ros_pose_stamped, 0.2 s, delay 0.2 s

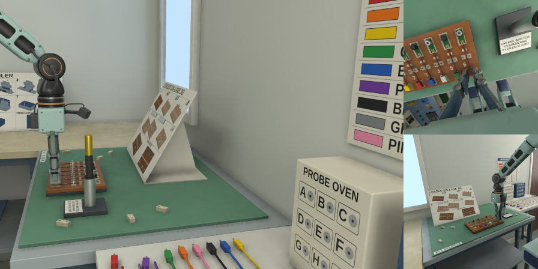R 361 66 57, 1 0 -100, 0 -100 0, 13. Base. Camera 396 -974 374, 33 92 -20, 94 -33 3
pose: {position: {x: 0.3610, y: 0.0661, z: 0.0567}, orientation: {x: -1.000, y: 0.000, z: -0.003, w: 0.001}}
gripper: {position: 0.0131}
base: {forward: 0.0000, left: 0.0000, turn_left: 0.000}

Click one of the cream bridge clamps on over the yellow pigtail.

pose: {position: {x: 0.3611, y: 0.0665, z: 0.0576}, orientation: {x: -1.000, y: 0.003, z: -0.003, w: 0.001}}
gripper: {position: 0.0241}
